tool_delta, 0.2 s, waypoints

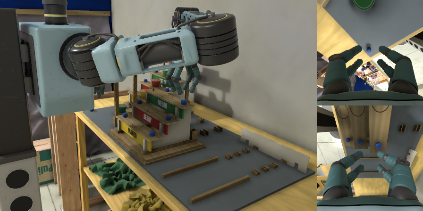R 86 238 906, 0 100 0, 84 0 54, 29, tips 19 -23 131, 19 23 131, -19 23 131, -19 -23 131. L -282 375 1297, -6 100 1, -8 1 -100, 36, tips 18 26 131, 19 -26 131, -19 -26 131, -19 26 131. Base. Camera 477, 1 31 95, 100 -3 0

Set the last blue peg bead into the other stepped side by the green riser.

R499500500500499500501t500500501i500500500m500501500r500501500 L453492556500497515500i500500500m500500500r500500500 B500499500
